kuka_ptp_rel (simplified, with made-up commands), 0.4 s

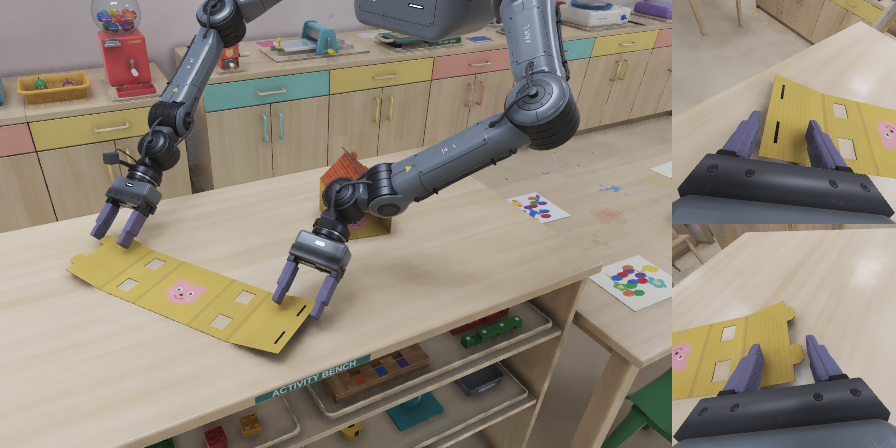R joints 63 18 -105 47 0 -9 -86, 751 -119 810, 75 33 -57, 36 -93 -5, 60. L joints 52 44 -98 90 12 -62 -78, 597 281 812, 77 27 -57, 36 -93 5, 64. Torso joints 452. Base. Camera 1028 816 1419, -58 -61 -54, -73 68 3

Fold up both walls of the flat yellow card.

R: PTP_REL {A1 -0.17, A2 -0.24, A3 0.01, A4 0.44, A5 0.10, A6 -0.72, A7 -0.05}
L: PTP_REL {A1 -0.06, A2 -1.08, A3 0.21, A4 -0.60, A5 -0.19, A6 -0.49, A7 0.02}
